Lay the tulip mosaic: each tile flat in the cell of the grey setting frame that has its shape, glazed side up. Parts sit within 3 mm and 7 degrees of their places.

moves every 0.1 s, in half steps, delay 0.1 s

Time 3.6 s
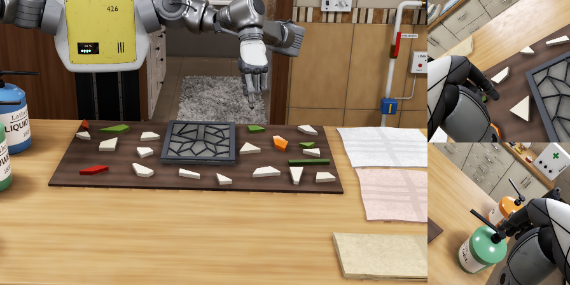C525 R372600607500600500514500401104t509490633i525612635m507613635r489613631e298587664 L527649627500600501483499599043t512490634i516409636m507453580r489457572e562633725

L502582447t500500499i500502500m500501500r500500499
L498572467497498499500t500498500i500503501m500500501r500500501
L499548485497498499500t500501500i500498500m500500501r500500501
L498518496t500498500
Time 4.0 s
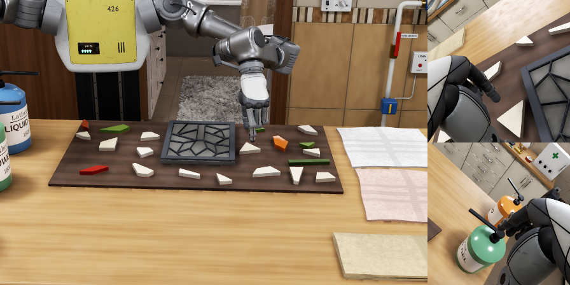C525 R371601607500600500514500401104t509490633i525612635m507613635r489613631e297587665 L528666617500600501480499598039t512488634i516412636m507453580r489457571e557644719

hold
L499498503
hold
hold
R497498504 L499496503
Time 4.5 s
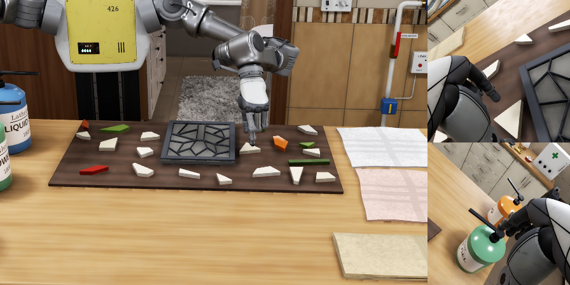C525 R371601607500600500514500401104t509490633i525612635m507613635r489613631e297587665 L528667616500600500480500598037t513486634i517412635m507453580r489457571e556646719

hold
L499496503
R499498503 L499496503
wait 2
L498516501500496500500
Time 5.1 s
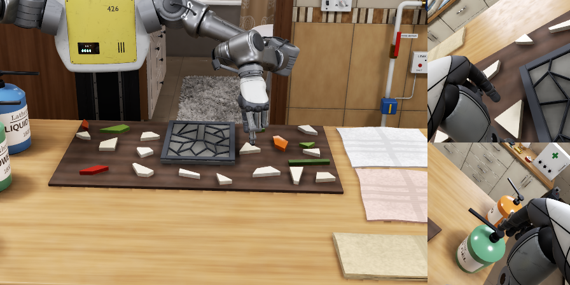C525 R371600607500600500514500401104t509490633i525612635m507613635r489613631e297587665 L528667617500600500480500598037t513486634i517412635m507453580r489457571e556646719

L498534501500494500500
R499498503 L498534501
L498524501500498500500t500501500i500502500
L497512504t500497500i499505500
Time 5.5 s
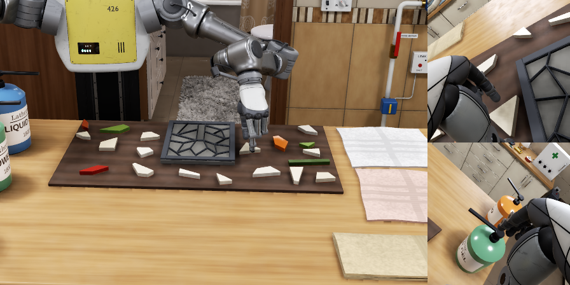C525 R371600607500600500514500401104t509490633i525612635m507613635r489613631e297587665 L527672616500600500477500597037t513486634i517412635m507453580r489457571e556649720

Lt501494500
Lt502491500i500505500
Lt500498500i500505500
Lt499504500i500501500
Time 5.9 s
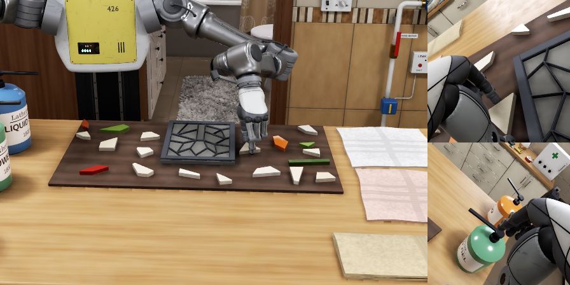C525 R371600607500600500514500401104t509490633i525612635m507613635r489613631e297587665 L527674617500600500477500597029t513481634i516417635m507453580r489457571e555650720

Lt500499500i501504500m500500499
Lt500493499i501507499m500500497r500500497
L500494500t501488498i501512498m500500496
L500480500t501489498r500500497
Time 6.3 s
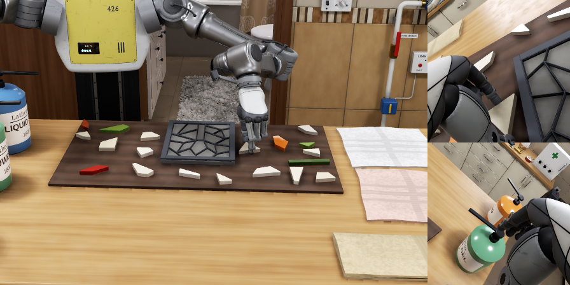C525 R371600607500600500514500401104t509490633i525612635m507613635r489613631e297587665 L527674617500600500477500597028t513481634i517420635m507453578r489456570e555650720

L499464503500502500500t500489499i501512498m500500497r500500497
L492450506500512500500t500489499m500500497r500500497
L486444507500526500500t500489499m500500497r500500497
L476454510500552500500t500488498m500500497r500499497
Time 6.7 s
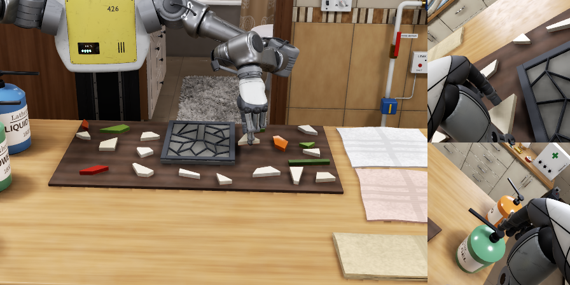C525 R371600607500600500514500401104t509490633i525612635m507613635r489613631e297587665 L526666617500600500483500599027t513481634i516421635m507453574r489456566e556646719

L465468514500574500500t500488498m500500497r500499497
L460478514500584500500t500488498m500500497r500499497
L460482514499586503500t500489498m500500497
L458486515499588503500t500489498m500499498r500499498
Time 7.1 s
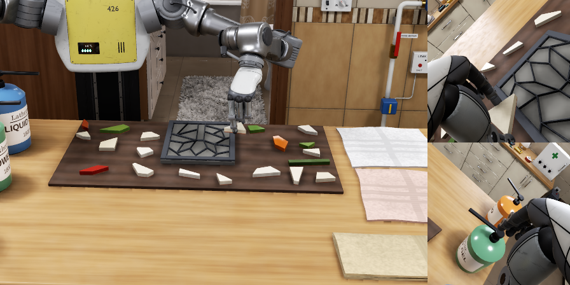C525 R371600607500600500514500401104t509490633i525612635m507613635r489613631e297587665 L518660620501600500544500590027t513481634i516421635m507453570r489455562e558639719

L459488517501588502500t500489498m500499498
L459492517501586502500t500489498m500499499r500498499
L458494515501586502500t500489498
L458496515501588502500t500489498
